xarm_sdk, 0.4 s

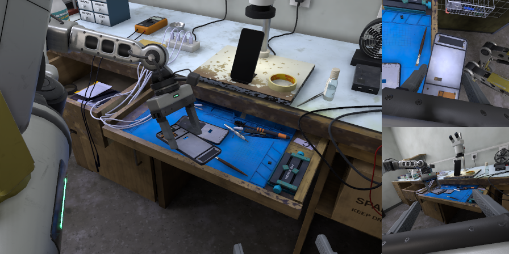R 381 -55 196, 12 99 1, 99 -12 0, 110. L 329 335 104, 23 -46 -86, -84 -54 6, 75. Camera 205 -268 604, 18 78 -61, 97 -23 -1
right.set_servo_cartesian([380.5, -55.0, 196.3, 27.2, -89.7, -124.2])
right.set_gripper_position(850)
left.set_servo_cartesian([328.7, 335.0, 103.8, 176.1, -30.7, -55.3])
left.set_gripper_position(577)

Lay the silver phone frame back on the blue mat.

right.set_servo_cartesian([380.5, -55.1, 196.2, 26.6, -89.7, -123.7])
left.set_servo_cartesian([313.5, 393.4, 76.3, 175.4, -30.3, -45.9])
left.set_gripper_position(501)
